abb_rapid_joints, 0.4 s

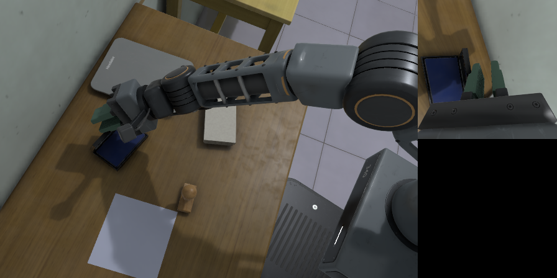R joints -11 57 78 110 28 -13, 717 207 104, 64 57 -51, 63 -2 77, 16. Torso joints 486. Camera 445 394 733, 10 -40 -91, -84 -53 14
MoveAbsJ [-10.5,56.7,78.3,109.6,28.1,-13.3], vmax, fine, tool0;
g_MoveTo 15.9;
Set_torso [486.4];

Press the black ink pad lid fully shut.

MoveAbsJ [-10.2,57.2,75.2,75.3,30.5,28.7], vmax, fine, tool0;
